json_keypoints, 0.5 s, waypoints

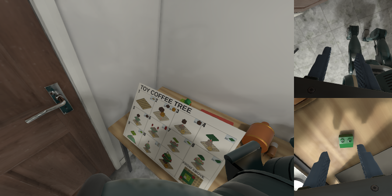R 6 -722 82, 1 1 -100, 6 -100 0, 49. L 283 274 489, 0 -1 -100, -11 -99 1, 42. Base. Camera 108 -31 554, 71 -28 -65, -37 -93 0
{"right": {"points": [4.6, -722.9, 202.2, 3.4, -688.1, 82.4, 7.8, -756.6, 82.1]}, "left": {"points": [282.9, 275.0, 609.3, 279.5, 243.2, 489.6, 286.4, 304.4, 489.0]}, "base": [0.0, 0.0, 0.000]}

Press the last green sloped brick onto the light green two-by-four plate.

{"right": {"points": [-5.1, -726.8, 185.4, -3.3, -692.7, 65.3, -6.6, -761.2, 65.4]}, "left": {"points": [282.7, 274.1, 609.4, 279.6, 242.4, 489.7, 285.7, 303.6, 489.2]}, "base": [-0.3, 0.0, 0.000]}
